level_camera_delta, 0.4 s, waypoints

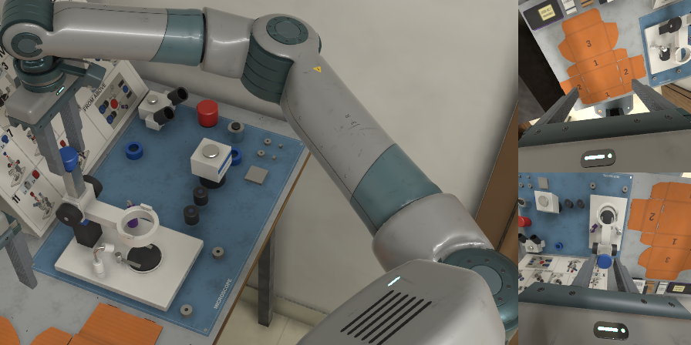R -301 920 806, 0 100 0, -44 0 -90, 43. L -343 877 494, 0 100 0, 55 0 84, 128. Base. Camera 1969, 0 77 64, 100 0 0

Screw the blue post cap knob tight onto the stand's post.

R500501501500461500500 L500500500
